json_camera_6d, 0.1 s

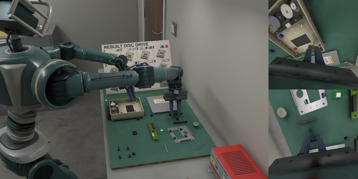R 208 116 1310, 5 95 31, -99 9 -12, 23. L -8 44 1404, 29 91 30, 51 -42 75, 12. Base. Camera 762, -3 -88 -47
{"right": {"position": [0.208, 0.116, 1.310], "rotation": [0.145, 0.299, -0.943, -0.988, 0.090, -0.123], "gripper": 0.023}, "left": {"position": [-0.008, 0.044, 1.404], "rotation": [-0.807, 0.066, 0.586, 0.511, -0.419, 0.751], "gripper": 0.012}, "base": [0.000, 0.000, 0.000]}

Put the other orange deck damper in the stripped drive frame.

{"right": {"position": [0.209, 0.128, 1.316], "rotation": [0.145, 0.299, -0.943, -0.988, 0.091, -0.123], "gripper": 0.023}, "left": {"position": [-0.008, 0.051, 1.407], "rotation": [-0.806, 0.073, 0.588, 0.511, -0.416, 0.752], "gripper": 0.008}, "base": [0.000, 0.000, 0.000]}
